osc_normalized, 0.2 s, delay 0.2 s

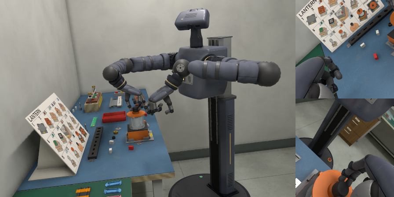R 462 34 164, 0 0 -100, -99 17 0, 25, tips 15 27 125, 24 69 126, 6 67 125, -10 40 66, -21 39 59. L 449 291 191, 0 0 -100, -91 42 0, 30, tips 16 -16 107, 16 -78 107, 6 -44 74, -10 -41 66, -21 -39 60. Base. Camera 904 1241 555, -38 -89 -26, -91 41 -9

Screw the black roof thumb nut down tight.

[0.000, 0.002, -0.002, -0.001, -0.001, -0.331, 0.84, 0.000, 0.009, -0.001, -0.003, -0.007, -0.001, -0.003, -0.007, 0.000, 0.000, 0.000, -0.010, -0.001, 0.000, -0.010, 0.000, 0.000, 0.000, 0.000, 0.000, 0.000, 0.39, 0.000, 0.000, 0.000, 0.000, 0.000, 0.000, 0.000, 0.000, 0.000, 0.000, 0.000, 0.000, 0.000, 0.000, 0.000, 0.000, 0.000, 0.000]
